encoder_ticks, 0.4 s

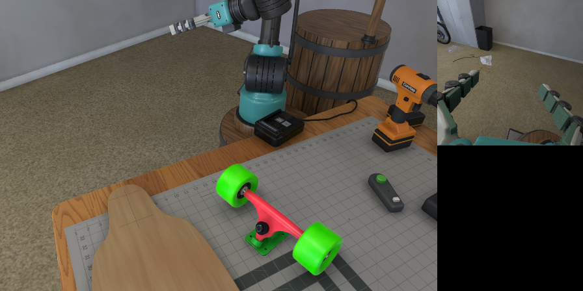R joints -35 -29 99 -64 109 -76, 488 -113 280, 21 -89 -41, -98 -20 -8, 116. Camera 1070 570 598, -56 -54 -63, -70 72 1
1654,1713,3177,1314,3289,1184,116

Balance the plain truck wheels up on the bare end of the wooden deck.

1546,1800,3204,1416,3304,1355,116
